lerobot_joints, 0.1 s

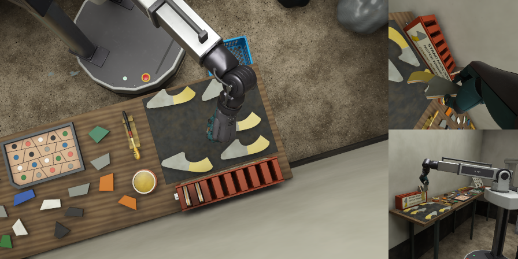R joints 21 95 148 -37 -78 17, 625 -348 1055, -46 -25 -85, 67 -73 -14, 10, tips 17 31 121, 15 78 123, 7 33 70, -8 28 65, -16 31 57. Torso joints 698. Base. Camera 623 -453 2144, -4 8 -100, 90 44 0
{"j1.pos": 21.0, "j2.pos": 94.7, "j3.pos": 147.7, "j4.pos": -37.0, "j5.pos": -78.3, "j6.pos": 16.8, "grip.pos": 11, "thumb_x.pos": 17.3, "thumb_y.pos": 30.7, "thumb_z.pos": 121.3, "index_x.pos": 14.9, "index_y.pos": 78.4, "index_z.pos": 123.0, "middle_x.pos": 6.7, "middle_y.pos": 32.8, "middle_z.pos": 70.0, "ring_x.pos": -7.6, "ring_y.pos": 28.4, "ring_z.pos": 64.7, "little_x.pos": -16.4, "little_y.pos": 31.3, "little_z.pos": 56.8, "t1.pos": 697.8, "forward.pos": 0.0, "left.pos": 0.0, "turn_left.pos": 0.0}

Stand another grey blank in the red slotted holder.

{"j1.pos": 21.5, "j2.pos": 95.2, "j3.pos": 180.7, "j4.pos": -44.2, "j5.pos": -80.2, "j6.pos": 12.4, "grip.pos": 0, "thumb_x.pos": 18.1, "thumb_y.pos": 43.7, "thumb_z.pos": 117.0, "index_x.pos": 16.6, "index_y.pos": 63.9, "index_z.pos": 121.8, "middle_x.pos": 6.7, "middle_y.pos": 32.5, "middle_z.pos": 70.2, "ring_x.pos": -7.8, "ring_y.pos": 28.5, "ring_z.pos": 62.7, "little_x.pos": -15.8, "little_y.pos": 31.4, "little_z.pos": 57.7, "t1.pos": 697.8, "forward.pos": 0.1, "left.pos": 0.0, "turn_left.pos": 0.0}
